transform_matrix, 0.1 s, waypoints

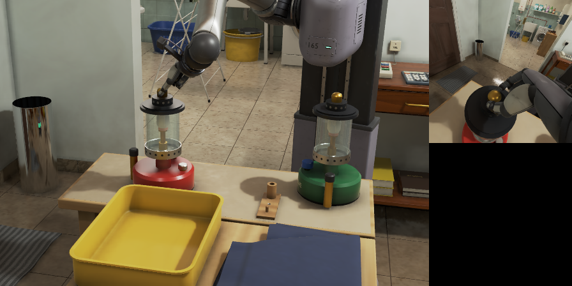R 533 -266 265, 20 -56 -80, -94 -34 1, 13, tips 13 21 104, 13 55 106, 6 38 52, -8 36 46. Base. Camera 1799 522 720, -83 -42 -37, -46 89 2
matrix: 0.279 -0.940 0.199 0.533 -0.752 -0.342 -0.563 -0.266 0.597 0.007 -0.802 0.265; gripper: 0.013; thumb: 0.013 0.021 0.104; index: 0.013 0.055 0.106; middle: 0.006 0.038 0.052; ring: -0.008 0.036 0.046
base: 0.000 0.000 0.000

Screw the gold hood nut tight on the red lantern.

matrix: 0.323 -0.915 0.241 0.533 -0.731 -0.403 -0.551 -0.266 0.601 0.001 -0.799 0.266; gripper: 0.016; thumb: 0.013 0.018 0.104; index: 0.013 0.057 0.106; ring: -0.008 0.035 0.047
